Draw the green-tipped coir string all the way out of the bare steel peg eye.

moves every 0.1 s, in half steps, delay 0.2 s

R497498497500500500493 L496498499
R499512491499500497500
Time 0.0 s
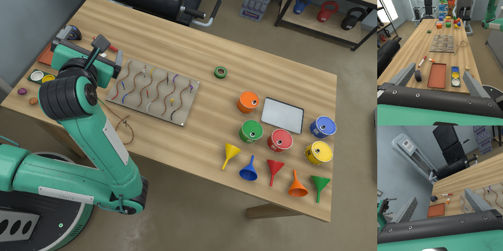C566 R448609352495535593589544488110e468675270 L322636429589542481471520406110e231688403

R500534481496500494487
R503558472492500493500
R504578461489500490487 L499498497
R505590458487500487500e464582495
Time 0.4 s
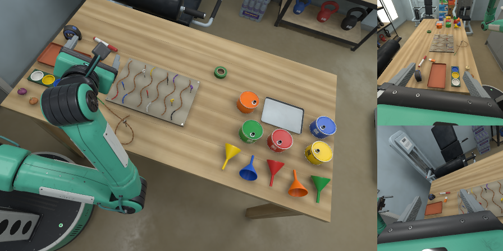C566 R449617348496538592591540487090e466683271 L322636429589542481471520406110e231688403

R504596455488498486486e453580462
R503598457485498487500e445570430
R505600458485500487487e434562410
R507598458485500487500e428558412
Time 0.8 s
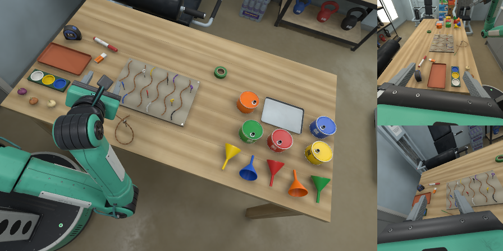C566 R450635340499546589594531485063e459697268 L322636429589542481471519406110e232688403

R507600460485500487495e422552416
R507602464485500487500e416554433 L498500499
R508602469487498487500e412546434
R509604473487498487500e408536433
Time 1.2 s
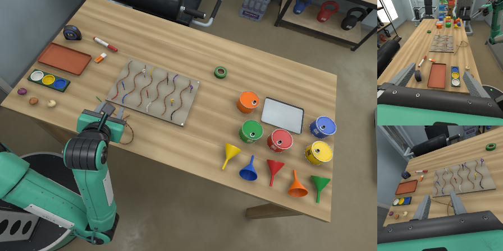C566 R452661330505556583597518482045e437713246 L322636429589542481471520406110e231688403

R507602477486500485500e411534450
R509598486488500486500e419534470
R508592496489500488500e432528482
R507574504490500491500e452520491
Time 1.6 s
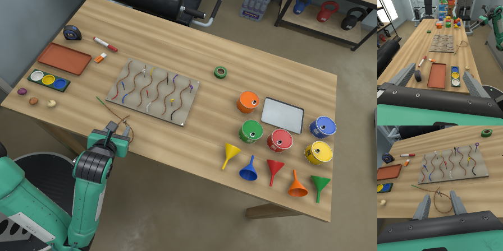C566 R454684326510563577598506482045e417722235 L322636429589542481471520406110e232688403

R505554510492500493500
R503532509495500496500
hold
hold
